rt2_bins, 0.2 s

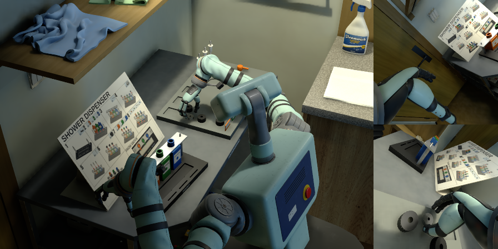R 559 -346 51, 0 0 -100, 37 93 0, 38, tips 13 14 104, 20 64 105, 5 65 105. L 302 383 315, 0 0 -100, -100 0 0, 81, tips 13 10 103, 18 -89 104, 3 -90 105. Base. Camera -396 1083 1329, 44 -65 -61, -84 -55 -2

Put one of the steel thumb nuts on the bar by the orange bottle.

0 128 128 120 128 129 129 156 128 132 128 128 124 128 128 124 128 128 128 128 128 128 128 0 128 128 128 128 128 128 128 128 128 128 128 128
